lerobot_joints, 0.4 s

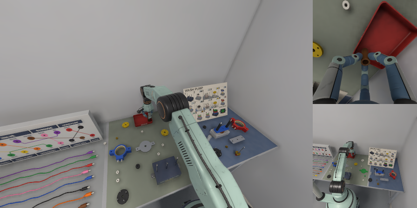R joints -5 55 54 -1 65 6, 646 53 61, -2 0 -100, 100 -1 -2, 16, tips 0 -15 146, 14 9 146, -14 8 146. Torso joints 289. Base. Camera 52 183 700, 73 -24 -64, -32 -95 0
{"j1.pos": -4.6, "j2.pos": 54.8, "j3.pos": 54.0, "j4.pos": -0.6, "j5.pos": 65.5, "j6.pos": 5.5, "grip.pos": 11, "thumb_x.pos": 0.0, "thumb_y.pos": -15.0, "thumb_z.pos": 145.9, "index_x.pos": 14.1, "index_y.pos": 8.8, "index_z.pos": 146.3, "middle_x.pos": -14.3, "middle_y.pos": 8.0, "middle_z.pos": 146.2, "t1.pos": 288.7, "forward.pos": 0.0, "left.pos": 0.0, "turn_left.pos": 0.0}

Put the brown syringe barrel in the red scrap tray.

{"j1.pos": -4.6, "j2.pos": 55.4, "j3.pos": 54.0, "j4.pos": -0.6, "j5.pos": 64.9, "j6.pos": 5.5, "grip.pos": 1, "thumb_x.pos": 0.0, "thumb_y.pos": -6.7, "thumb_z.pos": 142.1, "index_x.pos": 4.1, "index_y.pos": 2.9, "index_z.pos": 141.3, "middle_x.pos": -3.5, "middle_y.pos": 2.2, "middle_z.pos": 140.2, "t1.pos": 288.7, "forward.pos": 0.0, "left.pos": 0.2, "turn_left.pos": 0.0}
